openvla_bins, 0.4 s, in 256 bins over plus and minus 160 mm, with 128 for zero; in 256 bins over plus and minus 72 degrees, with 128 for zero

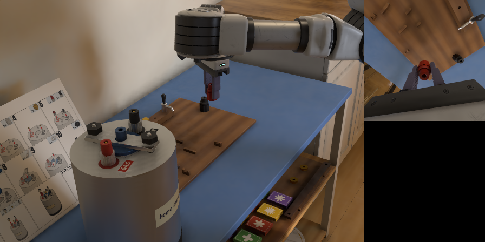R 87 -84 1374, 4 86 50, -47 -43 77, 30. Base. Camera 776, -5 -86 -51

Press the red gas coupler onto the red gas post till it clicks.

102 119 60 128 124 126 0 128 128 128
